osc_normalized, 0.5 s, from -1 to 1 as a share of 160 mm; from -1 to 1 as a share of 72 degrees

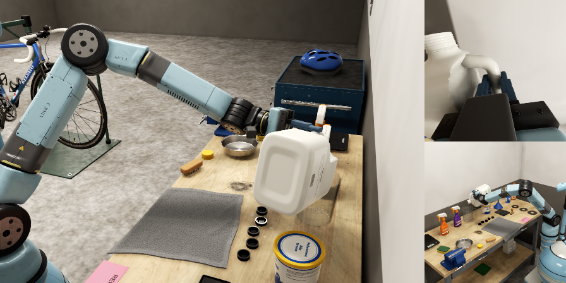R 883 363 306, 96 -28 0, 7 26 96, 24. Camera 936 -479 695, -32 84 -44, 94 35 -2

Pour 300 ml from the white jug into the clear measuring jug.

[0.022, 0.069, -0.017, -0.069, 0.021, -0.002, 1.00]
